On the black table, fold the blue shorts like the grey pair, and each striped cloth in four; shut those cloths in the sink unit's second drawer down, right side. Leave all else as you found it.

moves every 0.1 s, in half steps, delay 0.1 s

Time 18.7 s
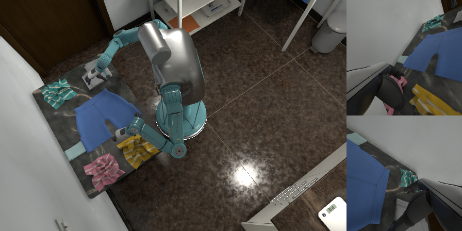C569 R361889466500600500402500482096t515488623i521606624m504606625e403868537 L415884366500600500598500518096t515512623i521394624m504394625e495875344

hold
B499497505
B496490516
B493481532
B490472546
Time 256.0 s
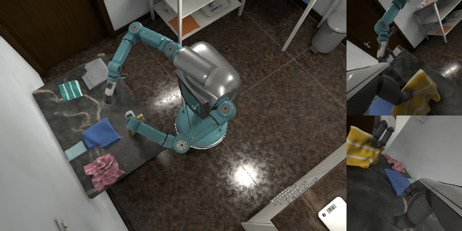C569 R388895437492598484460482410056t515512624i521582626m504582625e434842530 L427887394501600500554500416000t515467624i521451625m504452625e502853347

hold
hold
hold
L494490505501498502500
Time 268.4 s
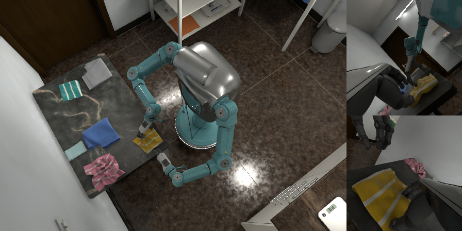C569 R444915382499600499428499431070t515505625i521589626m504589625e430871466 L465902344457574552547567443030t515476624i521430625m504431626e560881329

hold
R500504500
R500506500
hold
hold
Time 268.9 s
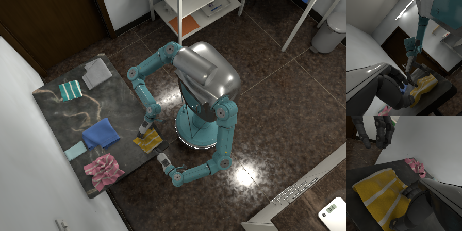C569 R444915382499600499428499431070t515505625i521589626m504589625e430871467 L465902344457574552547567443030t515476624i521430625m504431626e560881329

R500502500
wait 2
R500502500t500494500i500507500m500506500
R500504500t500488500i500514499m500514500
Rt500486499i500518497m500519499
Ri500515497m500517499
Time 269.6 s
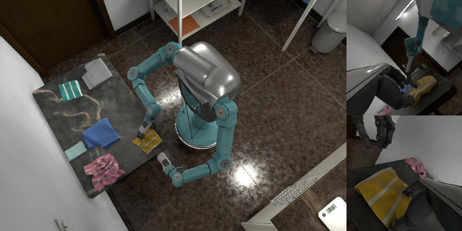C569 R444916382499600499428499431088t515496625i521599625m504598625e431872467 L466902344457574552547567443030t515476624i521430625m504431626e560881329

Rm500511499
R500502500i500499501
R499504498i500495502m500501500
R498502497m500499500
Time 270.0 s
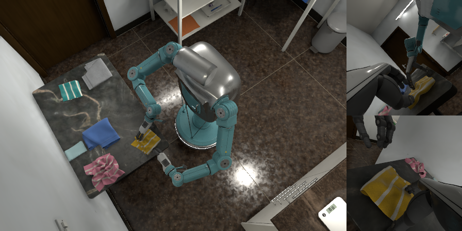C569 R444916382499600499428499431096t515490624i521608623m504612624e431872467 L465902344457574552547567443030t515476624i521430625m504431626e560881329

R496502495m500497500
R495504496i500497501m500496500
R495504496m500496501
R495504496m500496501
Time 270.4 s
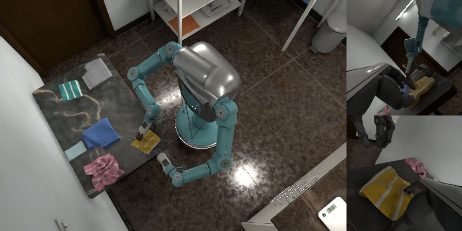C569 R444916382499600499428498431096t515490624i521604625m504609624e431872466 L466902344457574552547567443030t515476624i521430625m504431626e560881329

R496504495m500496501
R496504495m500496501
R495504496
R495504496
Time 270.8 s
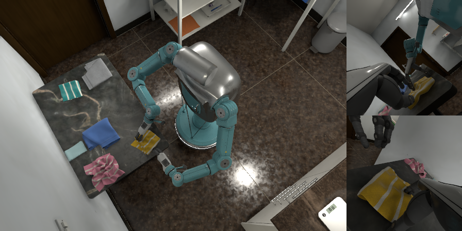C569 R443916381499600498428498431096t515490624i521603625m504605625e431872466 L466902344457574552547567443030t515476624i521430625m504431626e560881329

R495504496i500501500
R495504496
hold
R499504498
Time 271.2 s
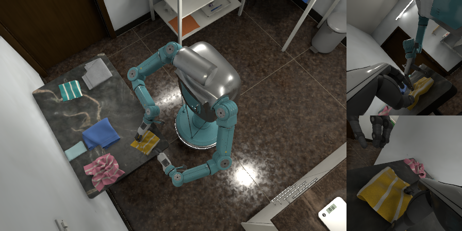C569 R442916380499600499428498431096t515490624i521603625m504604625e431871465 L466902344457574552547567443030t515476624i521430625m504431626e560881329

Ri500501499
hold
Ri501502499
Rm500501500
Ri501505498
R500498500t500508501i500498500m500495500
R500492500t500513501i500492500m500489500
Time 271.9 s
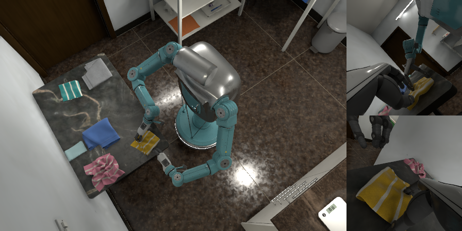C569 R442916380499600499428498431096t515490624i521601626m504604625e431871465 L466902344457574552547567443030t515476624i521430625m504431626e560881329

R497486500503498498500t500513500i500492499m500488500
R496482498503496498500t500510500m500488500
R494482499502496499500t500503500i500494499m500495500
R494486499502496499500t500503500m500495500
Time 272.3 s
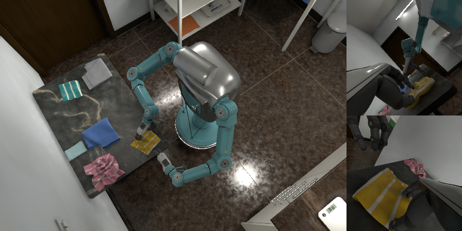C569 R441913380500600500429500430073t515504624i521592625m504591625e430870465 L465902344457574552547567443030t515476624i521430625m504431626e560881329

R493490498502496499500t500505500i500497501m500500499
R493496498500494500500t500509500i500497500m500499500
R492500499498492501500t499500500i500499500
R492500499497494502500t500502500i500496500m500497501
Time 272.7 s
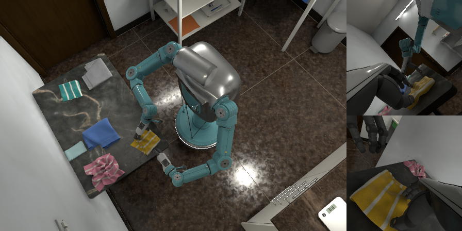C569 R440911379500600501431501427064t515509625i521588626m504588625e429868465 L465902344457574552547567443030t515476624i521430625m504431626e560881329

R493500498498494501500t500496500i500501500m500499500
R494500499498494501500i500501500
R494500499
hold
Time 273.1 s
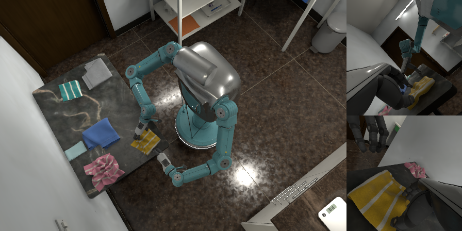C569 R438911379499600499435499424064t515508625i521586626m504587625e428868467 L465902344457574552547567443030t515476624i521430625m504431626e560881329

hold
hold
R500504500
R500508500
R500512500497500500500
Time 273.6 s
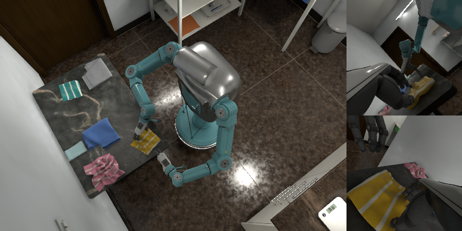C569 R438912379499600499435499424065t515507625i521587626m504587625e428868467 L465902344457574552547567443030t515476624i521430625m504431626e560881329

R500512500
R501512502
R502510499
R500506500
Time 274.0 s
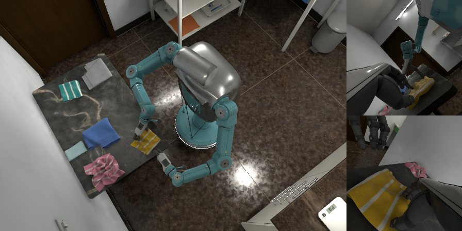C569 R438914379499600498435498424065t515507625i521587626m504587625e429869468 L465902344457574552547567443030t515476624i521430625m504431626e560881329

R500502500
hold
hold
R500502500
R500504500
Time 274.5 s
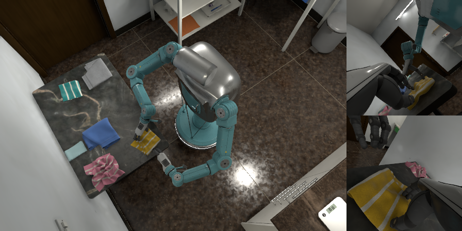C569 R438915379499600498435498424065t515507625i521587626m504587625e429870468 L465902344457574552547567443030t515476624i521430625m504431626e560881329

hold
R500502500i500500499
R500504500
hold
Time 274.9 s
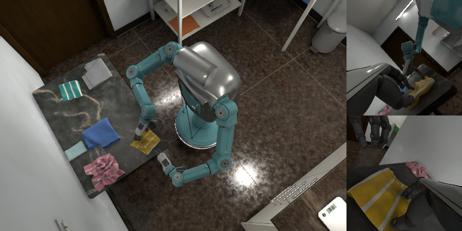C569 R438915379499600498435498424065t515507625i521587625m504587625e429870468 L465902344457574552547567443030t515476624i521430625m504431626e560881329

hold
R500504500
Ri500500501
hold
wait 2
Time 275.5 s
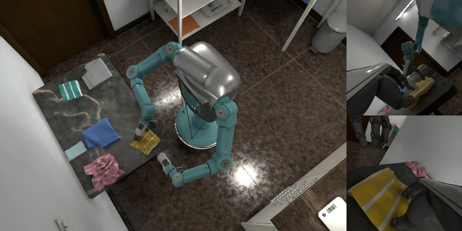C569 R438916379499600498435497424065t515507625i521587626m504587625e429870468 L466902344457574552547567443030t515476624i521430625m504431626e560881329

hold
R498502501502500499500t500504500i500495500m500494500
R498502501505500496500t500510500i500489500m500489500
R497500500508500494500t500511500i500489500m500488500
R496500495509500493500t500510500i500489500m500489500
R496500495t500508500i500494500m500495500
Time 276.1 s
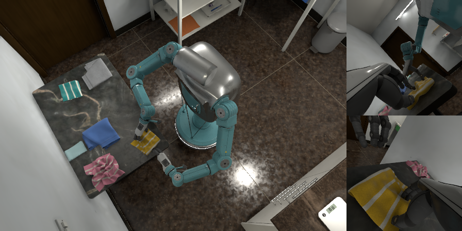C569 R438916379501600500435501424049t515514625i521578626m504578625e429869467 L465902344457574552547567443030t515476624i521430625m504431626e560881329

R496502495503498498500t500503500i500495500m500496500
R496504495t500503500
R496504495t500502499i500496499
R496504495t500507499i500494499m500497500
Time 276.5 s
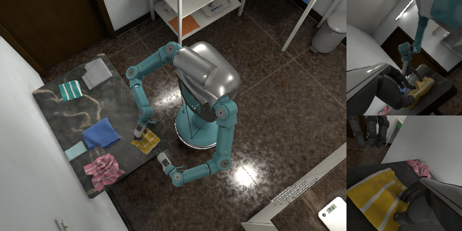C569 R437915378503600503436505423036t515521625i521571626m504572625e429869466 L466902344457574552547567443030t515476624i521430625m504431626e560881329

R496504495t500509498i500494499m500497500
R496502495t500506499
R496502495t500502500m500499500
R496504495
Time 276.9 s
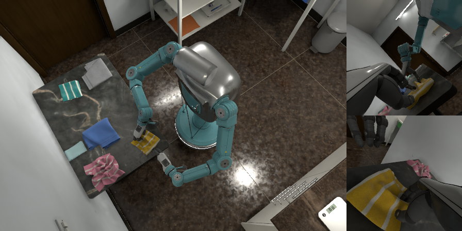C569 R436916377504600503436505423024t515528623i521566625m504568624e429868465 L465902344457574552547567443030t515476624i521430625m504431626e560881329

R496504495t500499501
R496502495t500499500i500501501
Rm500501501
Ri500501501
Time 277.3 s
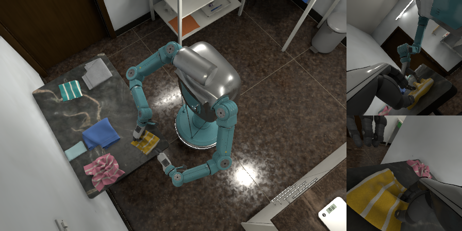C569 R436916376504600504436505423024t515526624i521564624m504566624e429868464 L466902344457574552547567443030t515476624i521430625m504431626e560881329

Rm500500501
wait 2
R500504500498500501500
R501504502495500504500
R501506502494500505500
R501506502492500506500
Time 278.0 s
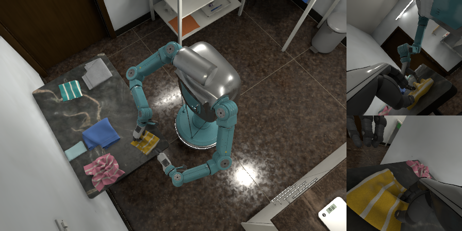C569 R436916376502600502436503423024t515526624i521564625m504566625e429869465 L466902344457574552547567443030t515476624i521430625m504431626e560881329

hold
hold
R500506500498500501500
hold
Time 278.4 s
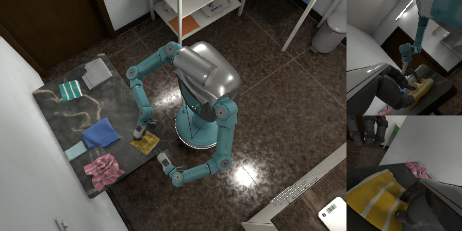C569 R436916376500600498436498423024t515526624i521564625m504566625e430870466 L466902344457574552547567443030t515476624i521430625m504431626e560881329

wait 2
Rt500497501i500504501m500503501
Rt500487502i500515502m500514502
Rt500475502i500527501m500521502
Rt501473500i500529499m500524500
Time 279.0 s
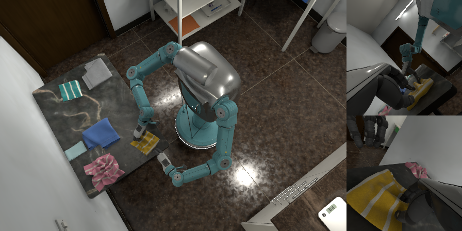C569 R436916376499600498436498423030t515524624i521568626m504569626e430870466 L466902344457574552547567443030t515476624i521430625m504431626e560881329

Rt501475498i500524497m500524498
Rt501480497i500518497m500519497
Rt501485497i500513497m500516497
Rt501491498m500510498
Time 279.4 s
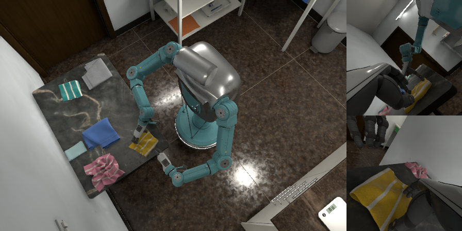C569 R436916376499600498436498423087t515496624i521599625m504596625e430870466 L466902344457574552547567443030t515476624i521430625m504431626e560881329

Rt500499499i500502499
R499504498t500508502i500494502m500497502
R498504497t499514503i500489503m500492502
R498504497t500516503i500486503m500490502
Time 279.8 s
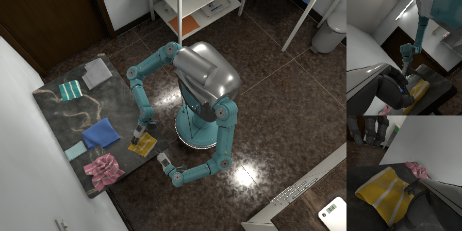C569 R436917376499600497436497423096t516491623i521604623m504605623e430870466 L465902344457574552547567443030t515476624i521430625m504431626e560881329

R499506498
Rm500494501
R499508498t500504500
Rt500501500i500498500m500498500
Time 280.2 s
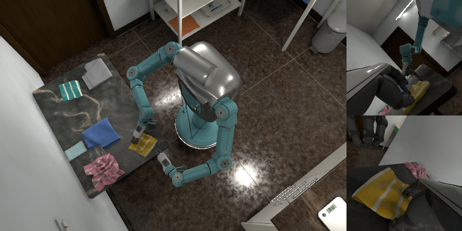C569 R435916375498600497436497423077t515503626i521594626m504596625e430870466 L466902344457574552547567443030t515476624i521430625m504431626e560881329

R499508498t500499499i500499500
hold
R497506500
Rm500499501
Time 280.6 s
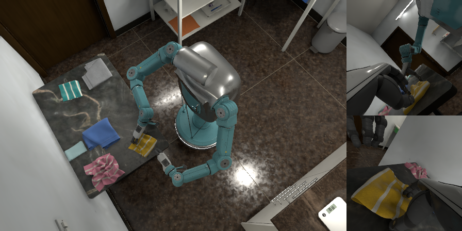C569 R435916374498600497436496423075t515503625i521592626m504594625e430870466 L466902344457574552547567443030t515476624i521430625m504431626e560881329

R497506500
Rm500499500
R499508498
R498508497
hold
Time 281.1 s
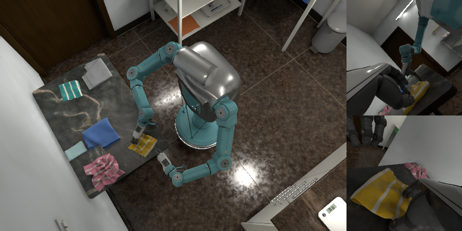C569 R434916374498600497436496423075t515503625i521592626m504593625e430870465 L466902344457574552547567443030t515476624i521430625m504431626e560881329

R497506500
R497506500
R496506498
Rt500499500
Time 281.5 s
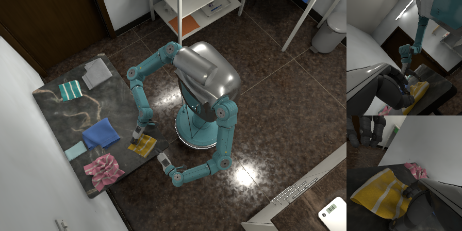C569 R434916374498600497436496423075t515503625i521591626m504592625e430870465 L466902344457574552547567443030t515476624i521430625m504431626e560881329

hold
hold
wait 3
R500494500
R500486500504502499500
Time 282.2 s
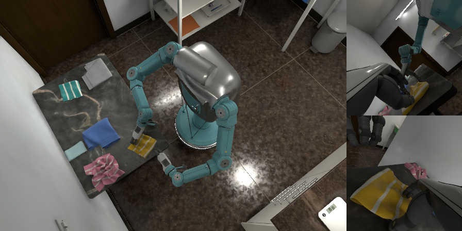C569 R434916373498600497436497423075t515502625i521592626m504592625e430870465 L466902344457574552547567443030t515476624i521430625m504431626e560881329

R499476498504502499500
R500468497503500498500 L500500500
R500462497503500498500
R500464497503500498500t500495500i500505500m500504501
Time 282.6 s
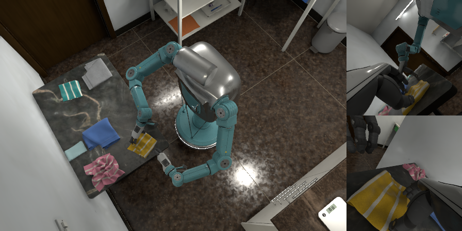C569 R434910373500600499435499424076t515502625i521592626m504593625e429868463 L465902344457574552547567443030t515476624i521430625m504431626e560881329

R500470500
R500476500502500499500
R500486500m500501500
hold
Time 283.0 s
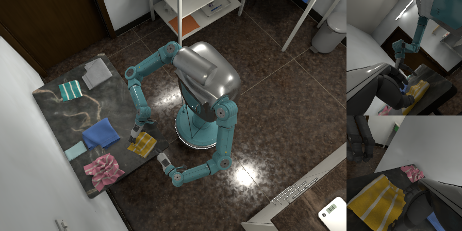C569 R434904373501600501435501424085t515497625i521597626m504596626e428865462 L465902344457574552547567443030t515476624i521430625m504431626e560881329

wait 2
Rt500505500i500496500m500495500
Rt500511500i500491500m500490500
Rt500511500i500490500m500489500
Rt500510500i500491500m500489500
